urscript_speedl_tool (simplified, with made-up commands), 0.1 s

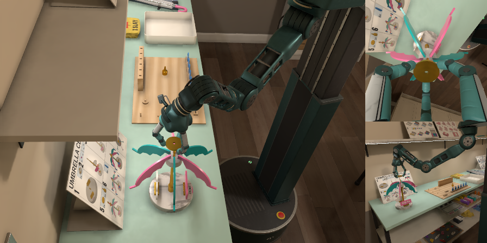R 36 874 739, 0 100 0, 100 0 4, 51, tips 0 -33 152, 30 17 152, -29 17 152. Base. Camera 1183, 5 72 69, 100 -7 0

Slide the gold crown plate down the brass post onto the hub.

speedl(in_tool([0.015, 0.019, 0.061, 0.00, 0.00, 0.00]), a=5)
rq_move(192)
set_thumb([0.000, 0.000, 0.000])
set_index([0.000, 0.000, 0.000])
set_middle([0.000, 0.000, 0.000])
set_base([0.000, 0.000, 0.00])
